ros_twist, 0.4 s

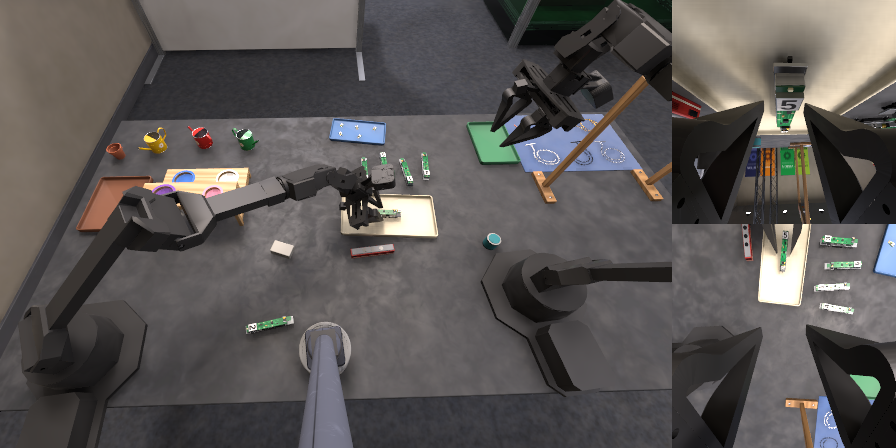R 300 -380 257, 0 34 -94, 100 0 0, 40. L 305 -175 23, -5 -66 -75, 99 -15 7, 36. Camera -93 -9 653, 51 -7 -86, -13 -99 0

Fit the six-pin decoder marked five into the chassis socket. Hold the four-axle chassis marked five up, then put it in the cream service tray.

right_twist: {linear: {x: 0.000, y: 0.000, z: 0.000}, angular: {x: 0.00, y: 0.00, z: 0.00}}
right_gripper: {position: 0.040}
left_twist: {linear: {x: -0.007, y: 0.019, z: 0.021}, angular: {x: 0.02, y: 0.02, z: 0.00}}
left_gripper: {position: 0.036}
